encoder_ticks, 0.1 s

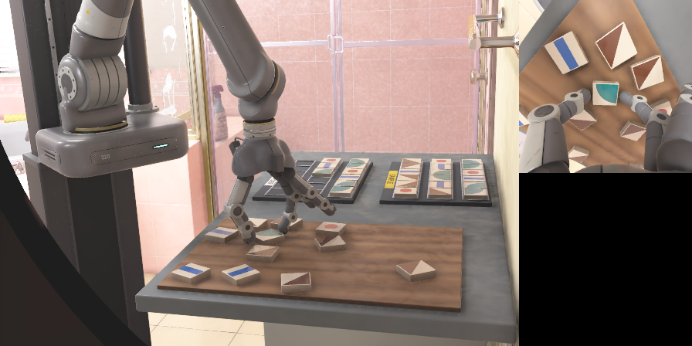R joints -12 25 9 125 -14 34 -70, 463 153 36, 0 2 -100, 7 100 2, 52, tips 0 -39 176, 30 125 157, 0 36 178, -30 125 157. Torso joints 714. Base. Camera 1471 -527 472, -80 53 -26, 57 82 -6
1907,2335,2146,3471,1886,2440,1253,52,0,-39,176,30,125,157,0,36,178,-30,125,157,714,0,0,2048

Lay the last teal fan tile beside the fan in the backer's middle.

1906,2339,2145,3472,1886,2434,1255,52,0,-40,176,30,125,157,0,36,178,-30,125,157,714,0,0,2048
